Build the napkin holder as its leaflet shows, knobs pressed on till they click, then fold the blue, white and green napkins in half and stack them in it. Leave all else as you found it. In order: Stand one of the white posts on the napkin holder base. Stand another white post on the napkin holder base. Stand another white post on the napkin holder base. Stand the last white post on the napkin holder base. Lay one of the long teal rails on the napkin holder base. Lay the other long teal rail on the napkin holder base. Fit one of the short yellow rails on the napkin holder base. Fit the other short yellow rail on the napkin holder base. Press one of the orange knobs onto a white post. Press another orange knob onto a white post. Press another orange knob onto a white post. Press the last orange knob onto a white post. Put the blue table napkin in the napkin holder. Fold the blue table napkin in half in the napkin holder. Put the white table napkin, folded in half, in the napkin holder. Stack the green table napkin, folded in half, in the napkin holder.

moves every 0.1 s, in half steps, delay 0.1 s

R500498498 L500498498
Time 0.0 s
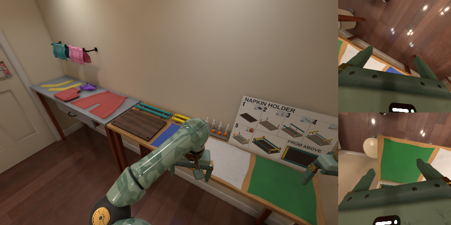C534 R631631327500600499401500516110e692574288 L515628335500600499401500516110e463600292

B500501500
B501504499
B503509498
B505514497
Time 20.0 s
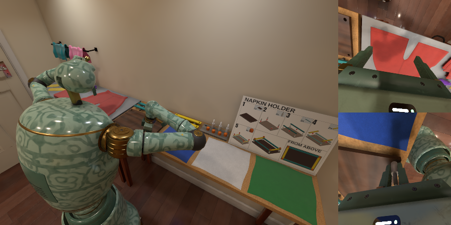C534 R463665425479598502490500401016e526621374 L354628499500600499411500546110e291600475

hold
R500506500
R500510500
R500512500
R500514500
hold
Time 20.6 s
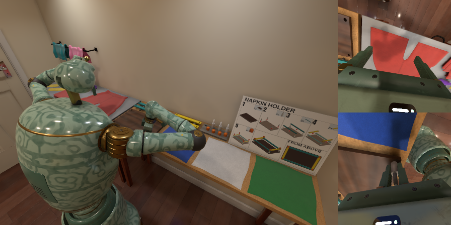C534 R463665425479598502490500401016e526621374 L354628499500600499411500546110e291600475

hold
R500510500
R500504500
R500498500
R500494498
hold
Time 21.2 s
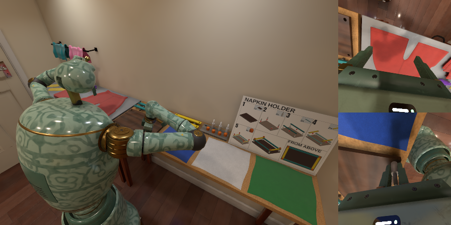C534 R463665425479598502490500401016e526621374 L354628499500600499411500546110e291600475

hold
R500498500
hold
hold
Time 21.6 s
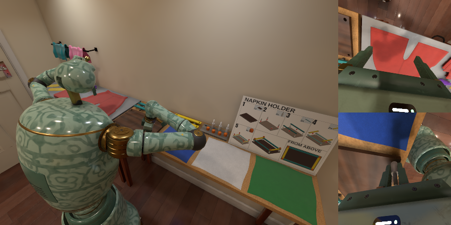C534 R463665425479598502490500401016e526621374 L354628499500600499411500546110e291600475

R500504500
R500508500
R500506500
hold
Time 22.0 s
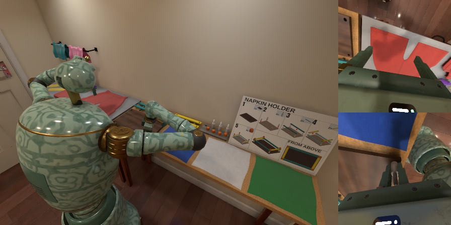C534 R463665425479598502490500401016e526621374 L354628499500600499411500546110e291600475

R500504498
hold
R500504498500500500519
R500502500
R498498500
hold
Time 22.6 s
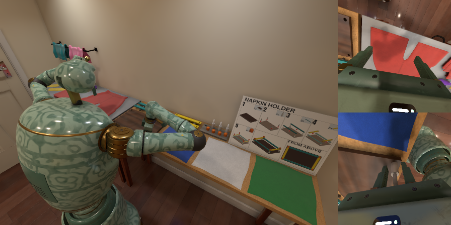C534 R463666425479598502490500401035e526622374 L354628499500600499411500546110e291600475

R502494498
R512482498
R523468496
R536456494
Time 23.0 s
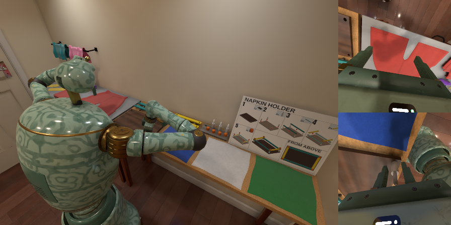C534 R464665425479598502490500401035e526620373 L354628499500600499411500546110e291600475

R541452495
R527468496
hold
R502500500
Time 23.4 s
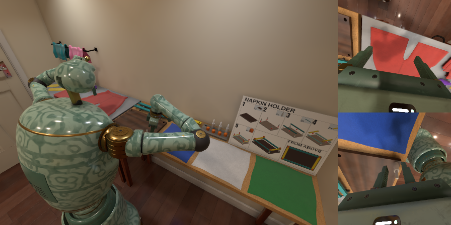C534 R471655424479598502490500401035e527615367 L354628499500600499411500546110e291600475

hold
R502498498
R512492502500508500500
R524486504500516500500
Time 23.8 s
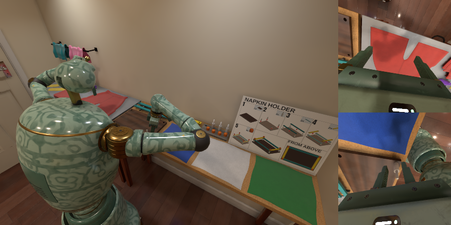C534 R472655424479598502490500401035e527615367 L354628499500600499411500546110e291600475

R539478507500524500500
R551472511500530500500
R555474513500534500500
R555480511500536500500
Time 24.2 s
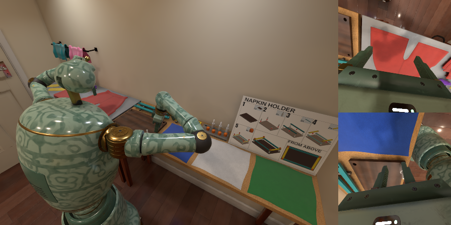C534 R480651426480598506472500404035e528612362 L354628499500600499411500546110e291600475

R555488511500534498500
R555494511502534498500
R555496511502534500500
R555496511500534500500
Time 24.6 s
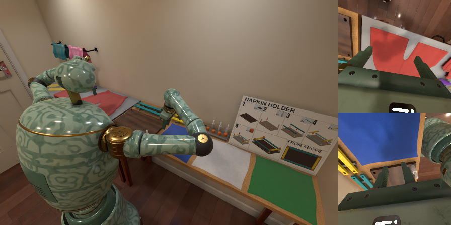C534 R492648429482598511448500415035e528610357 L354628499500600499411500546110e291600475

R555498511500534500500
R553498509502536500500
R553498509502536500500
R553496509502534500500
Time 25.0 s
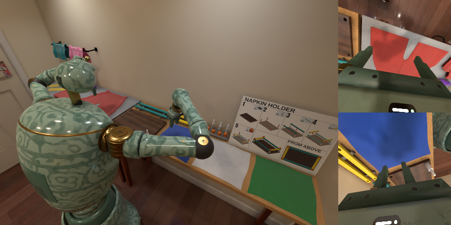C534 R505648431485598516427500432035e528610354 L354628499500600499411500546110e291600475

R555496509502534500500
R555498509500534500500
R553498509500534498500
R553498511502534498500
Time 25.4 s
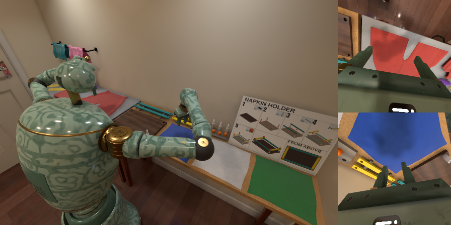C534 R517647433489597520411500454035e527610352 L354628499500600499411500546110e291600475

R555498511502534500500
R555498509502534500500
R555498509502534500500
R555496511502534500500
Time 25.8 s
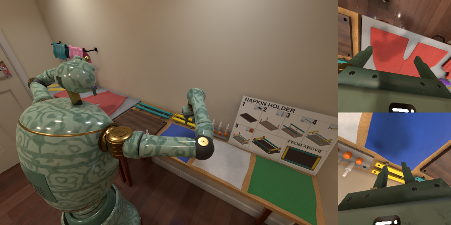C534 R530647436495597523402500479035e528610353 L354628499500600499411500546110e291600475

R557498512500534498500
R557498512500534498500
R557498512502534500500
R557500512502534500500
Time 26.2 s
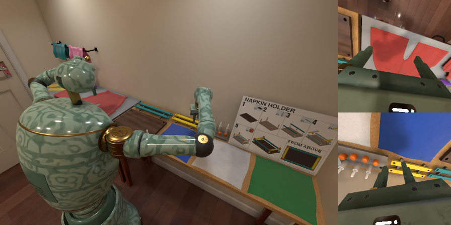C534 R542647439501597523400500505035e528610357 L354628499500600499411500546110e291600475

R559504512500534500500
R560510514500536498500
R562516515500536498500
R560520514500532498500
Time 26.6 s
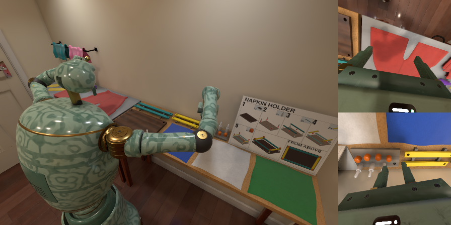C534 R556648442507597523405499532035e528610363 L354628499500600499411500546110e291600475

R549518512500526498500
R535512510500520498500
R517506505
hold
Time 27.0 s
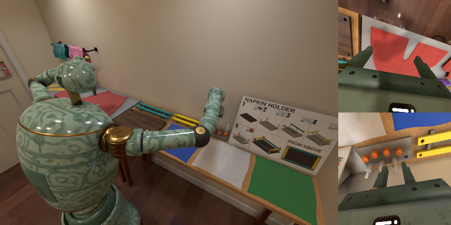C534 R567652444512597521414500550035e527611370 L354628499500600499411500546110e291600475

R500498498500500500500
hold
hold
R501508504
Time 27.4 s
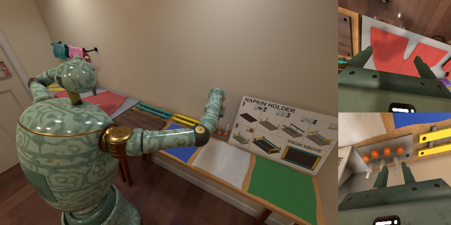C534 R567652444512597520414500551035e527611370 L354628499500600499411500546110e291600475

R505518509
R508530515
R509536518502500500497
R510540516
